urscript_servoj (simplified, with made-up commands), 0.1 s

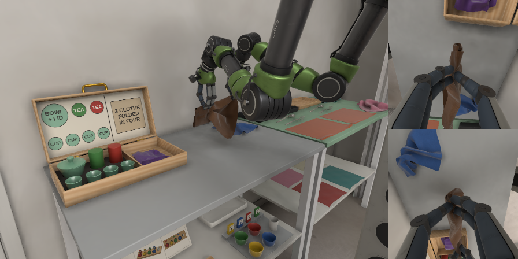R joints -16 12 110 -11 -83 -165, 563 -104 1074, 0 0 -100, -100 2 0, 0, tips 0 -8 145, 12 4 147, -12 4 147. L joints -21 12 106 -14 -81 -161, 561 67 1059, 0 0 -100, 100 2 0, 0, tips 0 9 147, 12 -6 148, -12 -6 148. Torso joints 768. Base. Camera -192 709 1290, 75 -58 -32, -61 -79 -1
right: servoj([-0.2813, 0.2102, 1.9137, -0.1944, -1.4482, -2.8851])
right: rq_move(255)
right: set_thumb([0.000, -0.008, 0.145])
right: set_index([0.012, 0.004, 0.147])
right: set_middle([-0.012, 0.004, 0.147])
left: servoj([-0.3630, 0.2154, 1.8563, -0.2442, -1.4096, -2.8057])
left: rq_move(255)
left: set_thumb([0.000, 0.009, 0.147])
left: set_index([0.012, -0.006, 0.148])
left: set_middle([-0.012, -0.006, 0.148])
set_torso([0.768])
set_base([0.000, 0.000, 0.0000])

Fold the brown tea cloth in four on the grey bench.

right: servoj([-0.3058, 0.2931, 1.9183, -0.2243, -1.5434, -2.8621])
right: set_thumb([0.000, 0.017, 0.132])
right: set_index([0.012, -0.014, 0.137])
right: set_middle([-0.012, -0.014, 0.137])
left: servoj([-0.3841, 0.2239, 1.8113, -0.2583, -1.3781, -2.7779])
left: rq_move(254)
left: set_thumb([0.000, -0.019, 0.131])
left: set_index([0.012, 0.014, 0.137])
left: set_middle([-0.012, 0.016, 0.136])
set_base([0.000, 0.000, -0.0004])
